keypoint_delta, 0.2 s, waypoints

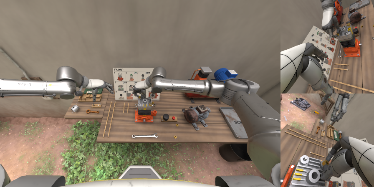R -2 561 457, 2 100 0, -95 2 31, 2, tips 17 38 123, 19 65 124, 7 47 73, -11 44 64. L -233 501 414, 0 100 0, -79 0 -62, 104, tips 9 10 133, 25 -111 135, 7 -113 136, -11 -113 132. Base. Head 0 49. Camera 781, 0 75 66, 100 0 0

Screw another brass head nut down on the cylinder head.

R500501498490500495507500506t501515494i502485492m500500497r500501498 L500500500504499502497500497t500499500i500499500m500500500r500500500 B500500500
